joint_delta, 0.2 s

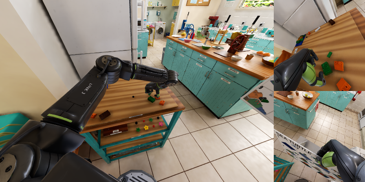R joints 134 52 -87 46 -104 113 -128, 478 -504 1288, 7 41 -91, 54 -78 -32, 0, tips 15 40 124, 20 53 126, 4 53 125, -13 52 122, -27 51 109. L joints 99 12 -112 75 75 -97 129, 572 120 912, 0 0 -100, -39 -92 0, 27, tips 16 -18 107, 16 -76 108, 6 -44 74, -10 -40 66, -22 -39 59. Torso joints 383. Base. Head 24 41. Camera 101 30 1360, 69 30 -66, 40 -92 0

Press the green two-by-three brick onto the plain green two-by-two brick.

R501499500499500501500501t502519493i500485494m500497498r500498499l500500500 L491494499493495504503499t500500500i500500500m500500500r500500500l500500499 B500500500
